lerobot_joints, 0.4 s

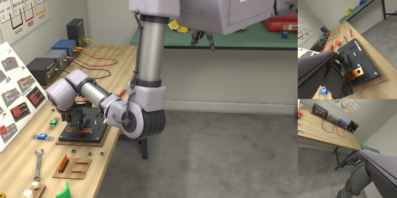R joints -26 60 114 35 -44 31, 407 -473 166, 0 0 -100, 100 0 0, 96, tips 15 -12 123, 26 105 124, 5 106 125, -16 106 122, -40 102 103. L joints -11 15 108 38 -68 -41, 391 271 47, 0 0 -100, -74 68 0, 7, tips 15 -29 109, 22 -58 110, 5 -44 65, -12 -41 57, -27 -38 53. Torso joints 622. Base. Camera -541 826 704, 64 -62 -46, -71 -70 -3
{"right_j1.pos": -26.1, "right_j2.pos": 60.2, "right_j3.pos": 114.2, "right_j4.pos": 34.5, "right_j5.pos": -43.8, "right_j6.pos": 30.9, "right_grip.pos": 100, "right_thumb_x.pos": 15.0, "right_thumb_y.pos": -12.0, "right_thumb_z.pos": 123.1, "right_index_x.pos": 25.9, "right_index_y.pos": 105.4, "right_index_z.pos": 124.4, "right_middle_x.pos": 5.0, "right_middle_y.pos": 106.3, "right_middle_z.pos": 125.3, "right_ring_x.pos": -16.1, "right_ring_y.pos": 106.2, "right_ring_z.pos": 121.7, "right_little_x.pos": -39.7, "right_little_y.pos": 102.0, "right_little_z.pos": 103.2, "left_j1.pos": -10.7, "left_j2.pos": 14.8, "left_j3.pos": 107.8, "left_j4.pos": 38.1, "left_j5.pos": -67.9, "left_j6.pos": -41.5, "left_grip.pos": 7, "left_thumb_x.pos": 15.0, "left_thumb_y.pos": -29.2, "left_thumb_z.pos": 108.8, "left_index_x.pos": 21.8, "left_index_y.pos": -57.9, "left_index_z.pos": 110.2, "left_middle_x.pos": 5.0, "left_middle_y.pos": -43.6, "left_middle_z.pos": 65.1, "left_ring_x.pos": -11.6, "left_ring_y.pos": -41.4, "left_ring_z.pos": 57.2, "left_little_x.pos": -27.2, "left_little_y.pos": -37.5, "left_little_z.pos": 53.2, "t1.pos": 621.7, "forward.pos": 0.0, "left.pos": 0.0, "turn_left.pos": 0.0}

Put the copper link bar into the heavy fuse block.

{"right_j1.pos": -26.1, "right_j2.pos": 60.1, "right_j3.pos": 114.2, "right_j4.pos": 34.5, "right_j5.pos": -43.9, "right_j6.pos": 30.9, "right_grip.pos": 100, "right_thumb_x.pos": 15.0, "right_thumb_y.pos": -12.0, "right_thumb_z.pos": 123.1, "right_index_x.pos": 25.9, "right_index_y.pos": 105.4, "right_index_z.pos": 124.4, "right_middle_x.pos": 5.0, "right_middle_y.pos": 106.3, "right_middle_z.pos": 125.3, "right_ring_x.pos": -16.1, "right_ring_y.pos": 106.2, "right_ring_z.pos": 121.8, "right_little_x.pos": -39.7, "right_little_y.pos": 102.0, "right_little_z.pos": 103.2, "left_j1.pos": -8.2, "left_j2.pos": 10.2, "left_j3.pos": 106.9, "left_j4.pos": 34.1, "left_j5.pos": -70.2, "left_j6.pos": -41.8, "left_grip.pos": 0, "left_thumb_x.pos": 15.5, "left_thumb_y.pos": -35.4, "left_thumb_z.pos": 106.3, "left_index_x.pos": 21.9, "left_index_y.pos": -52.4, "left_index_z.pos": 107.9, "left_middle_x.pos": 5.0, "left_middle_y.pos": -44.6, "left_middle_z.pos": 62.7, "left_ring_x.pos": -11.6, "left_ring_y.pos": -42.1, "left_ring_z.pos": 56.0, "left_little_x.pos": -27.1, "left_little_y.pos": -38.3, "left_little_z.pos": 51.9, "t1.pos": 621.8, "forward.pos": -0.1, "left.pos": 0.1, "turn_left.pos": 0.0}
